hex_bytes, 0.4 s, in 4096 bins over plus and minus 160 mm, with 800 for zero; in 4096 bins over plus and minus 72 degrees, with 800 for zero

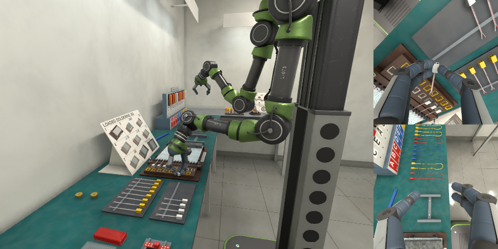R 116 110 1474, 14 78 61, 99 -7 -14, 62, tips 0 -40 146, 12 39 146, -12 39 147. L -40 410 795, 1 100 -1, -81 0 -59, 7, tips 0 12 145, 12 -12 146, -12 -13 146. Base. Camera 481, 0 24 97, 100 0 0

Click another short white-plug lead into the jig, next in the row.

80080080080080080081C80080080080080080080080080044379680B802804B60FFF800800800800800800800800800800800800
